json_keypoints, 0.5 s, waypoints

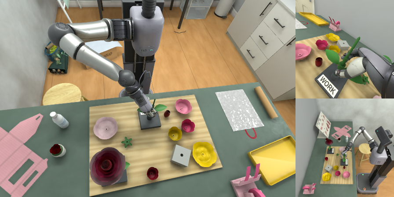R 475 -39 1081, -8 45 -89, 97 22 2, 35, tips 12 15 105, 20 63 106, 5 63 105, -8 34 54. Base. Camera 761 -179 1713, -47 18 -86, 18 98 10
{"arm": {"points": [484.3, -92.6, 1187.5, 448.0, -44.9, 1079.9, 501.7, -32.7, 1081.3], "thumb": [11.9, 15.3, 104.7], "index": [20.1, 63.0, 105.8], "middle": [4.9, 63.0, 105.2], "ring": [-8.4, 33.7, 54.0]}, "base": [0.0, 0.0, 0.000]}

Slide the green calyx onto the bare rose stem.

{"arm": {"points": [485.6, -97.6, 1204.9, 449.1, -50.0, 1097.3, 503.1, -37.8, 1098.7], "thumb": [12.9, 15.4, 104.7], "index": [20.1, 63.8, 105.8], "middle": [4.8, 63.2, 105.2], "ring": [-8.4, 33.7, 55.3]}}
